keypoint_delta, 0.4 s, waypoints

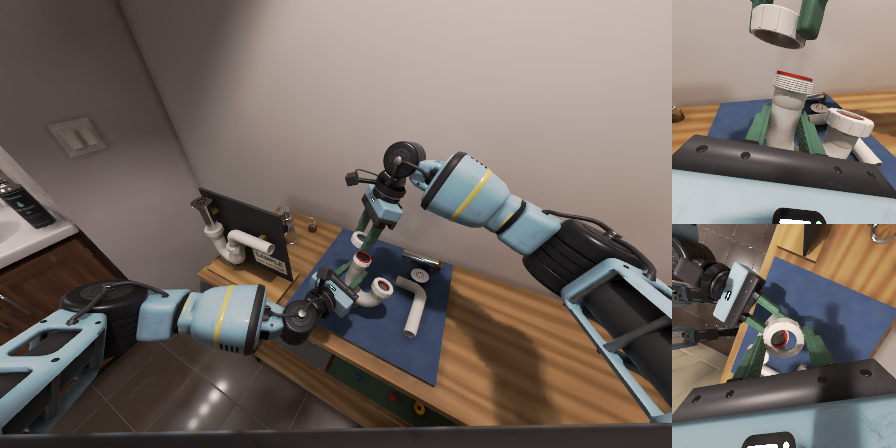R 67 381 406, -34 93 -11, -16 6 98, 52. L 54 477 382, 63 15 76, 73 20 -65, 35. Base. Camera 1447, 0 64 77, 100 0 0

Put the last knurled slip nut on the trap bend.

R512498499499501510492496488 L500499506489496511503500497 B500500500
